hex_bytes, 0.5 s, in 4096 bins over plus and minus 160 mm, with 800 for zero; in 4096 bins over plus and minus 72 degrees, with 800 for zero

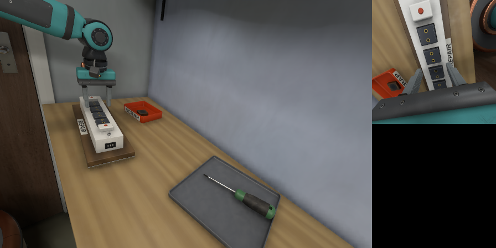R -274 270 576, 0 100 0, -82 0 -58, 60. Camera 389, 9 45 89, 98 -19 0

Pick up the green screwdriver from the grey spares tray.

C8A5917777FC78E7AA8AE
